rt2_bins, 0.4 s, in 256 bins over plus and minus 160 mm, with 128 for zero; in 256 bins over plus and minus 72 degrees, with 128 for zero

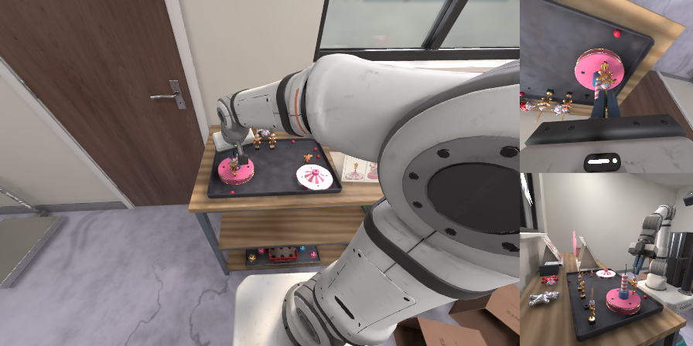R 473 224 144, 42 17 -89, -38 92 0, 4. Base. Camera 5 147 518, 71 -3 -71, -4 -100 0

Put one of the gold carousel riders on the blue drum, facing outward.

0 128 128 126 128 128 128 254 128 128 128
